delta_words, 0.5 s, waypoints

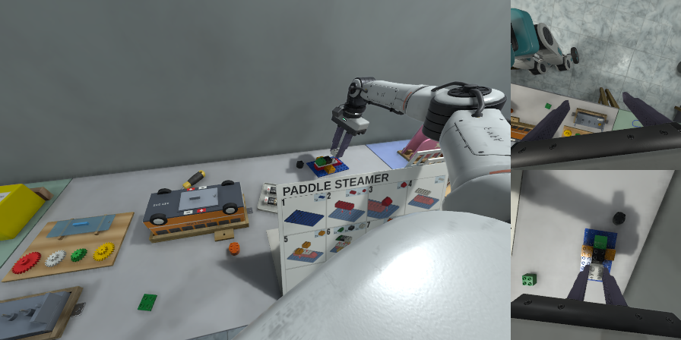R 345 451 596, 0 100 0, -33 0 94, 31. L -463 226 -165, 0 100 0, -84 0 -55, 128. Base. Head -33 43. Camera 531, 0 68 73, 100 0 0

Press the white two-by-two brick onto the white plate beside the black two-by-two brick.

R left 3 down 19 away 1 tipright 1 close 31 L right 0 B500500500 E500500
